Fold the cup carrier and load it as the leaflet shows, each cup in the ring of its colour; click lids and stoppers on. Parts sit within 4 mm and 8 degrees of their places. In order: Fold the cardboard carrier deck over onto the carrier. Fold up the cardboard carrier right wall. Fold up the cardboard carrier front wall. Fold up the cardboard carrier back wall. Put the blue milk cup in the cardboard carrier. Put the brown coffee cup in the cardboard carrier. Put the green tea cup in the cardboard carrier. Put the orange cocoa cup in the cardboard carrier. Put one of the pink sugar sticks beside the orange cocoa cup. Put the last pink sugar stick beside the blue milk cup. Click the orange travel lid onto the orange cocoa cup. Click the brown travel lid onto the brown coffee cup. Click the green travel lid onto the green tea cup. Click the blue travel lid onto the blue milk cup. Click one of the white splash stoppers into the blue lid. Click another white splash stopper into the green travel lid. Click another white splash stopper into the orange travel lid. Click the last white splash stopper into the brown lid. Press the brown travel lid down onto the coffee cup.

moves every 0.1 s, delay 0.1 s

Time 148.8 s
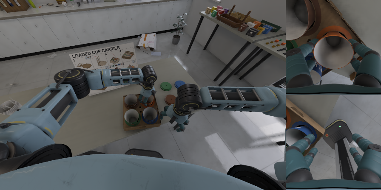C556 R536617294500600500577500436080t519452631i519548631m481548631r481452631e610554279 L507635337500600500563500578059t519538631i519462631m481462631r481539631e436567310 E506556

R526498516 L499498499t500499500i500499500m500499500r500499500
R541497526t500513500i500488500m500488500r500511500 L500493499t500502500i500498500m500498500r500502500
R550497530t500512500i500488500m500488500r500511500 L500486499t500504500i500496500m500496500r500504500
R554497533t500512500i500488500m500488500r500512500 L500480499t500510500i500491500m500492500r500510500
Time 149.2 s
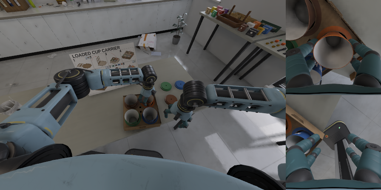C556 R543617298500600500577500436057t519465631i519537631m481537631r481462631e615553274 L507635337500600500563500578062t519538631i519461631m481460631r481540631e436566310 E506556

R555496534t500510500i500488500m500488500r500512500 L498476499t500509500m500492500
R554496534500499499500t500505500i500495500m500495500r500506500 L490472500t500505500i500494500m500495500r500504500
R554496534t500503501i500495500m500495500r500506500 L480470501i500498500
R554496534t500503500i500495499m500495499r500505499 L463475503
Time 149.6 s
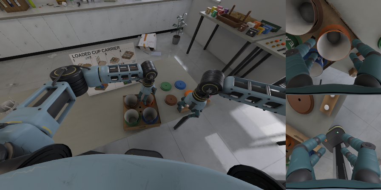C556 R561616310499600500577500436033t519477631i519525631m481525631r481474632e621551264 L506628337500600500563500578079t519548631i519453631m481453631r481548631e434563311 E506556

R554496534t500506498i500490497m500490497r500510497e504494492 L448482504
R554496535t500500499i500499500m500499500r500502500 L438489506
R554496534t500498500 L433493506
R553496533t500497501m500503501 L432495506
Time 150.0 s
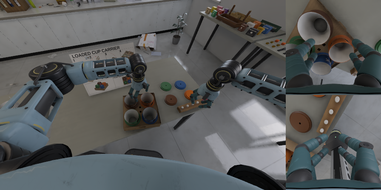C556 R579615322499600499577500437022t519481630i519519630m481519630r481481630e623549260 L492621338501600501563499578079t519548631i519453631m481452631r481548631e421560309 E506556

R550496531 L433495506
R543497527501499499500r500499500 L433495506
R535497522 L433495506
R521498514 L433496505
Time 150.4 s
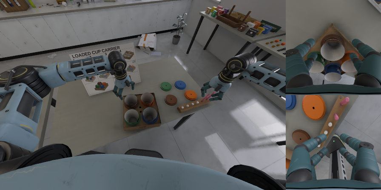C556 R596614332499600499577500437028t519478631i519522631m481522631r481478631e622549261 L470619341501600500563499578079t519548631i519453631m481452631r481548631e404558301 E506556

R510498507 L435496505
L441496504
L450496504
L467497503
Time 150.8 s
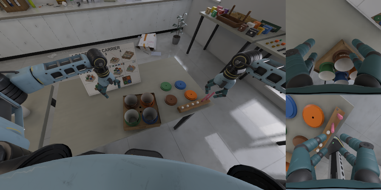C556 R602614336500600500578500437028t519478631i519522631m481522631r481478631e622549262 L449618343501600500563499578079t519548631i519453631m481452631r481548631e392556291 E506556

hold
hold
hold
hold
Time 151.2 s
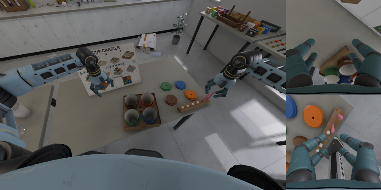C556 R602614336500600500578500437028t519478631i519522631m481522631r481478631e622549263 L441617344500600500563500578079t519548631i519453631m481452631r481548631e389555287 E506556

hold
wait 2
R498499499 L500500498
hold
hold
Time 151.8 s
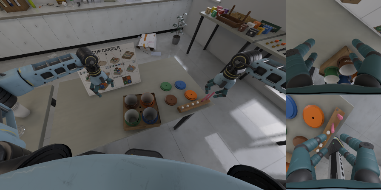C556 R602614336500600500578500437028t519478631i519522631m481522631r481478631e622549263 L441617344500600500563500578079t519548631i519453631m481452631r481548631e389555287 E506556

L500500499
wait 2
R499514499
R499528498t500505500i500495500m500495500r500505500 L500499499
R499536498
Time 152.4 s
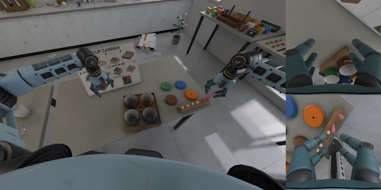C556 R601614336500600500578500437028t519478631i519522631m481522631r481478631e622549263 L441617343500600500563500578079t519548631i519453631m481452631r481548631e389555287 E506556

R499533499t500505500i500495500r500505500
R499522499t500505500i500495500m500495500r500505500
Rt500505500i500495500m500495500r500505500
Rt500505500i500495500m500495500r500505500
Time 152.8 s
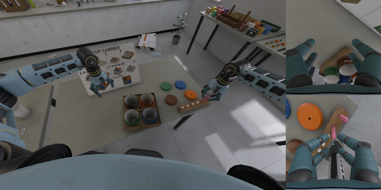C556 R601625336500600500578500437017t519484631i519517631m481517631r481483631e621553264 L441617343500600500563500578079t519548631i519453631m481452631r481548631e389555287 E506556

Rt500505500i500495500m500495500r500505500
Rt500501500i500498500m500499500r500502500
Rt500503499i500494498m500495498r500506498
Rt500506497i500489495m500491496r500510495
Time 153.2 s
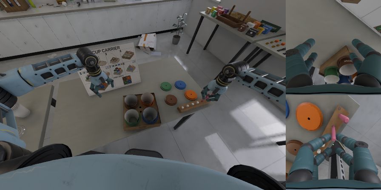C556 R601626336500600500578500437008t519489631i519513632m481511631r481489631e621553264 L441617343500600500563500578079t519548631i519453631m481452631r481548631e389555287 E506556

Rt500508496i500487494m500489495r500512494
Rr500508496
Rt500508497i500488495m500492497r500507497
R500495499
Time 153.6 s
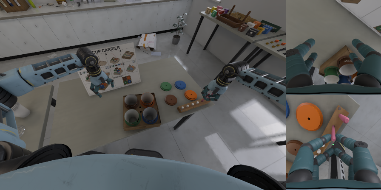C556 R601626336500600500578500437004t519490630i519510630m481507629r481494628e621553264 L441617343500600500563500578079t519548631i519453631m481452631r481548631e389555287 E506556

R500488499
R500480499
R500474499
R492472498
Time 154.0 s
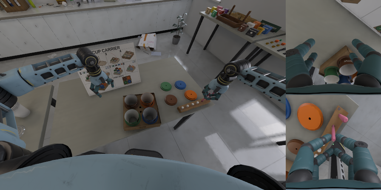C556 R601623336500600500578500437004t519490630i519510630m481506629r481494629e621552264 L441617343500600500563500578079t519548631i519453631m481452631r481548631e389555287 E506556

R477472496
R461471494e498489506
R449470493
R442467492
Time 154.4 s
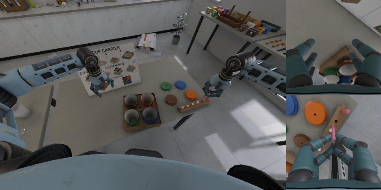C556 R595614335500600500578500437004t519490630i519510630m481506629r481494629e621550263 L441617343500600500563500578079t519548631i519453631m481452631r481548631e389555287 E506556

R439466491
R438467491
R438468491
R437471491
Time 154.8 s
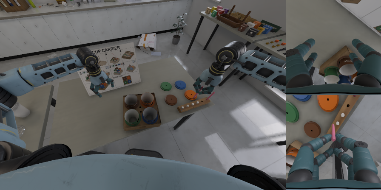C556 R576603333501600500578500437004t519490630i519510630m481506629r481494629e619546269 L441617343500600500563500578079t519548631i519453631m481452631r481548631e389555287 E506556

R436473491
R434477491e473488532
R434481491e470488532
R432487490500500501500
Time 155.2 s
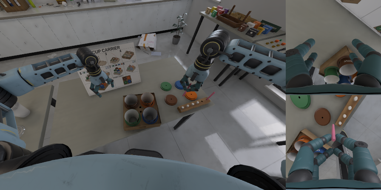C556 R555594330501600500578499437004t519490630i519510630m481506629r481494629e611543278 L441617343500600500563500578079t519548631i519453631m481452631r481548631e389555287 E506556

R432492490
R431497490
R432501490
R432506490
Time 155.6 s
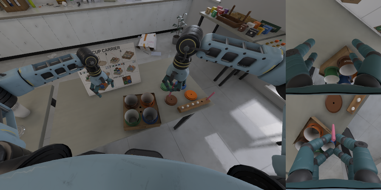C556 R533591327501600500578499437004t519490630i519510630m481506629r481494629e599540289 L441617343500600500563500578079t519548631i519453631m481452631r481548631e389555287 E506556

R432509490
R433512490
R436514491
R444517492
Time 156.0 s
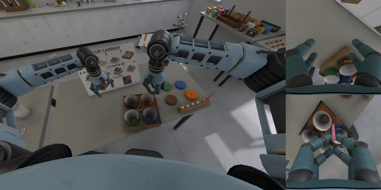C556 R510594324501600500578499437004t519490630i519510630m481506629r481494629e582540298 L441617343500600500563500578079t519548631i519453631m481452631r481548631e389555287 E506556

R457520494
R473519495
R487513497
hold
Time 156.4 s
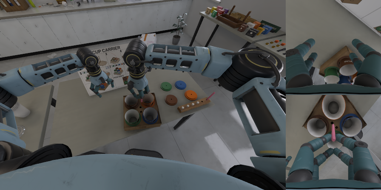C556 R494600322501600500578499437004t519490630i519510630m481506629r481494629e568543301 L441617343500600500563500578079t519548631i519453631m481452631r481548631e390555287 E506556

hold
hold
hold
hold
hold
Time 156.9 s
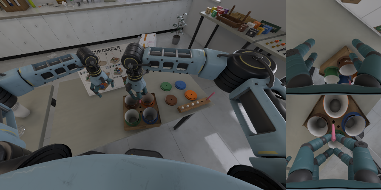C556 R492601322500600500578500437004t519490630i519510630m481506629r481494629e566544302 L441617343500600500563500578079t519548631i519453631m481452631r481548631e389555287 E506556

R503499499
hold
R503500499
hold
hold
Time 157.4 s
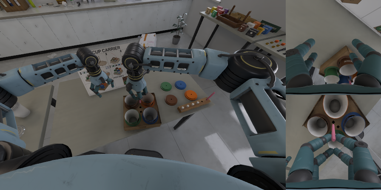C556 R493601322500600500578500437004t519490630i519510630m481506629r481494629e567544302 L441617343500600500563500578079t519548631i519453631m481452631r481548631e389555287 E506556

hold
R501510499499500500500
R501521499498500500500
R501530499
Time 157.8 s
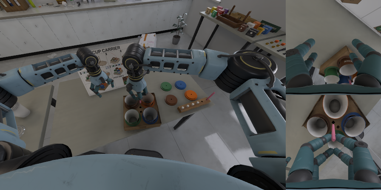C556 R493603322500600500578500437004t519490630i519510630m481506629r481494629e567544302 L441617343500600500563500578079t519548631i519453631m481452631r481548631e389555287 E506556

R500532499
R501533499
R501533498
R501533498
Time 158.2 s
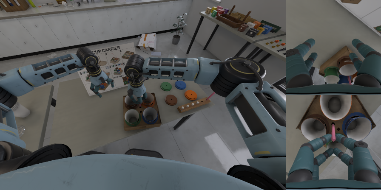C556 R493614322500600498578499437004t519490630i519510630m481506629r481494629e566549302 L441617343500600500563500578079t519548631i519453631m481452631r481548631e389555287 E506556

R501532498
R501528499
R501522499
R501514499
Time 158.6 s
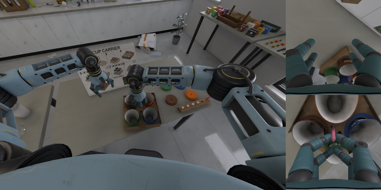C556 R493624322500600498578499437004t519490630i519510630m481506629r481494629e565554301 L441617343500600500563500578079t519548631i519453631m481452631r481548631e389555287 E506556

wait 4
Rt500503499i500494498m500496499r500504499
Rt500499500i500499500m500499500r500499500
Rt500498500i500502500m500502500r500498500
Rt500496500i500504500m500504500r500496500
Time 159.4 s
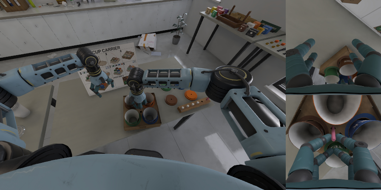C556 R493627322500600498578499437006t519490630i519511631m481506629r481493629e565556301 L441617343500600500563500578079t519548631i519453631m481452631r481548631e389555287 E506556

Rt500493500i500508500m500509501r500492501
Rt500492500i500508500m500510501r500491501
Rt500495500i500505500m500509501r500492501
Rr500495501
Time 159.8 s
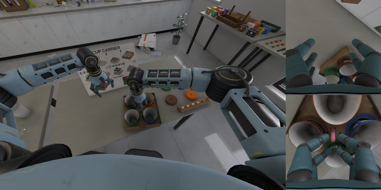C556 R493627322500600498578499437019t519483631i519518631m481514630r481486630e565556301 L441617343500600500563500578079t519548631i519453631m481452631r481548631e389555287 E506556

R501493499r500497501
R501481499
R507471500
R517467501r500499500
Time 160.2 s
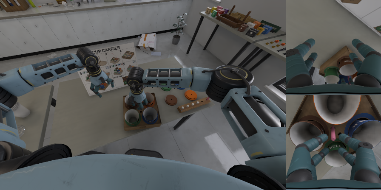C556 R493625322500600498578499437023t519481631i519520631m481519631r481482631e565555301 L441617343500600500563500578079t519548631i519453631m481452631r481548631e389555287 E506556

R534472503t500497500i500502500m500503500r500497500e533483496
R551480506r500497500e544486492
R564489508500500500500i500502500e555488486
R571495509e557494481
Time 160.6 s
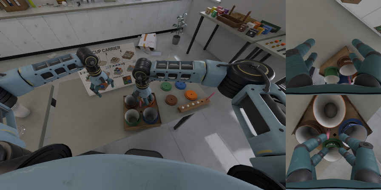C556 R502615323500600499578499437026t519479631i519521631m481521631r481479631e575550300 L441617343500600500563500578079t519548631i519453631m481452631r481548631e390555287 E506556

R573498509e556495477
R573498509 Le501496502
R573499509
R573499509
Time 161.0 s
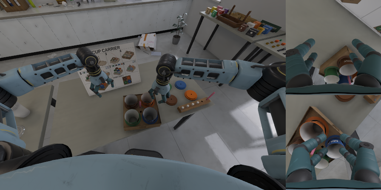C556 R525614327499600499578500437028t519478631i519522631m481522631r481478631e593547293 L441617343500600500563500578079t519548631i519453631m481452631r481548631e389554287 E506556

R573500509
R573500509501500499500
R572500509
R572500509
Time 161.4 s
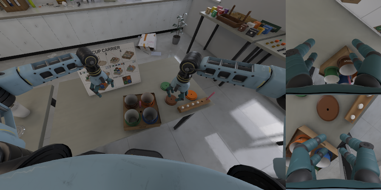C556 R548614330499600499578500437028t519478631i519522631m481522631r481478631e608547283 L441617343500600500563500578079t519548631i519453631m481452631r481548631e389553287 E506556

R572499509
R572499509
R572499509
R571499509
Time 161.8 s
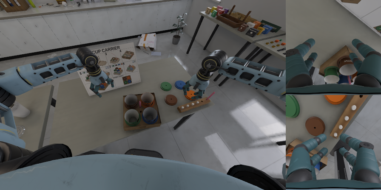C556 R572614334499600499578500437028t519478631i519522631m481522631r481478631e616547272 L441617343500600500563500578079t519548631i519453631m481452631r481548631e389553287 E506556

R570499508e510499483
R569499508e507498488
R563499507e504498492
R554499507501500499500
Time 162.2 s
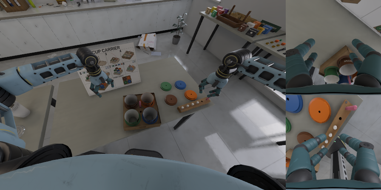C556 R596614337499600499578500437028t519478631i519522631m481522631r481478631e620548265 L441617343500600500563500578079t519548631i519453631m481452631r481548631e389554287 E506556

R539499505
R522500502
hold
hold
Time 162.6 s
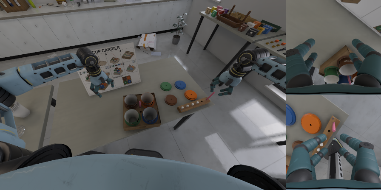C556 R611614339499600500578500437028t519478631i519522631m481522631r481478631e621548264 L441617343500600500563500578079t519548631i519453631m481452631r481548631e389554287 E506556

R499499499
hold
hold
hold
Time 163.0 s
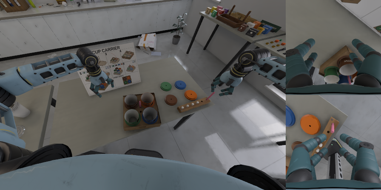C556 R611614340500600500578500437028t519478631i519522631m481522631r481478631e621548264 L441617343500600500563500578079t519548631i519453631m481452631r481548631e389554287 E506556

R498499499
hold
R498499500
hold
hold
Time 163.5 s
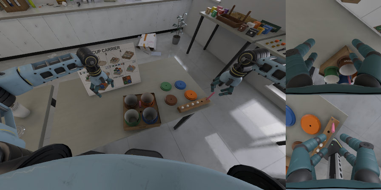C556 R611614340500600500578500437028t519478631i519522631m481522631r481478631e621548264 L441617343500600500563500578079t519548631i519453631m481452631r481548631e389554287 E506556

hold
hold
R499514497
R499528497t500504500i500495500m500496500r500505500
R499536497
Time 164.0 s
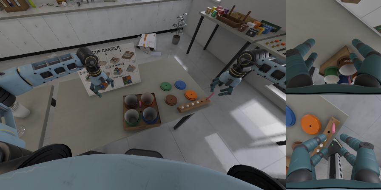C556 R611616340500600500578500437028t519478631i519522631m481522631r481478631e621548264 L441617343500600500563500578079t519548631i519453631m481452631r481548631e389554288 E506556

R499533498i500495500m500496500r500505500
R499522499t500504500i500495500m500496500r500505500
Ri500495500m500496500r500505500
Rt500504500i500495500m500496500r500505500
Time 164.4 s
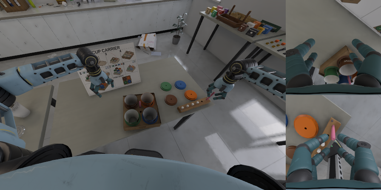C556 R610626339500600500578500437017t519483631i519516631m481517631r481485631e620551265 L441617343500600500563500578079t519548631i519453631m481452631r481548631e389554287 E506556

Rt500504500i500495500m500496500r500505500
R500499498t500504500i500496500m500496500r500504500
Rt500504500m500496500
Rt500499500m500499500r500502499
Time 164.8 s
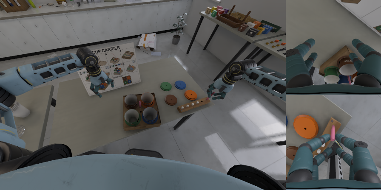C556 R611626339500600500578500437008t519487631i519511631m481512631r481490631e620551265 L441617343500600500563500578079t519548631i519453631m481452631r481548631e389554287 E506556

Rt500502499i500493497m500496498r500506497
Rt500505497i500488494m500492496r500510495
Rt500508497i500488494m500490495r500511495
R499495499
